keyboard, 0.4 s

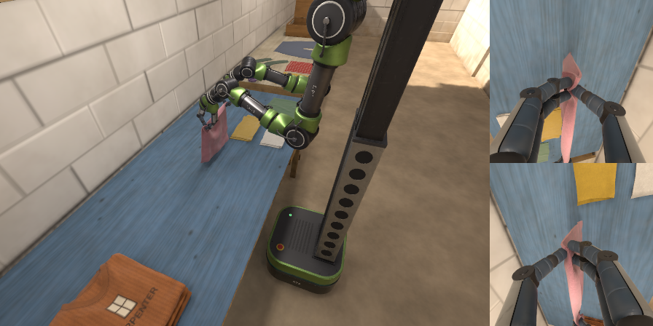R -106 634 1194, -22 97 9, 90 23 -36, 0, tips 0 -14 145, 12 3 147, -12 2 147. L -191 635 984, -22 97 9, -90 -23 37, 0, tips 0 9 145, 12 -7 147, -12 -7 147. Base. Camera 1725, -1 67 75, 100 2 0

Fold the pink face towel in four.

R> d16 f28 s6 i1 j1 L> d16 f28 s7 j2
